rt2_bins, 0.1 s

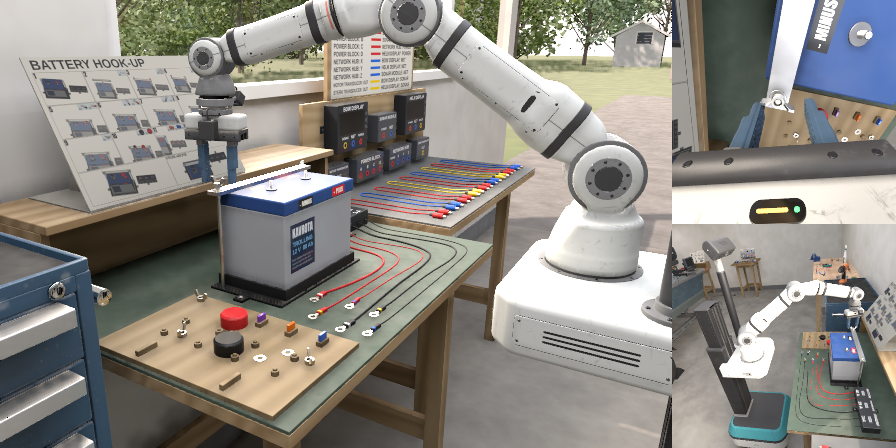R 721 191 244, 0 0 -100, -95 -30 0, 45. Base. Camera -48 1008 487, 50 -82 -30, -85 -52 1

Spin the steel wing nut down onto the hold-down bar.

0 120 119 128 129 127 139 151 128 128 128
